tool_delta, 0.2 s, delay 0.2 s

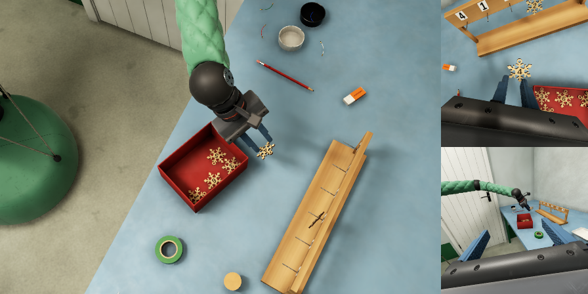R -437 763 52, 70 7 71, 71 -11 -69, 110. L 88 939 394, 52 81 -25, -77 32 -55, 26. Camera 1042, 0 93 38, 100 0 0

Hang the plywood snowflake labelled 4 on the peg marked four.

R500500500 L503439548512529481496
